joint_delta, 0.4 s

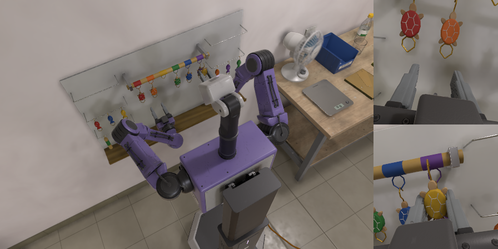R joints 144 9 13 130 -34 111 -52, 573 -195 430, 97 -2 26, -2 -100 0, 32. L joints 108 15 35 114 -57 127 -84, 576 97 319, 97 -2 26, -2 -100 0, 52. Torso joints 786. Base. Camera -372 308 1445, 55 -21 -81, -47 -88 -9

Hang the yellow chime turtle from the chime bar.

R430410629431592551416495 L521611364518407463616500
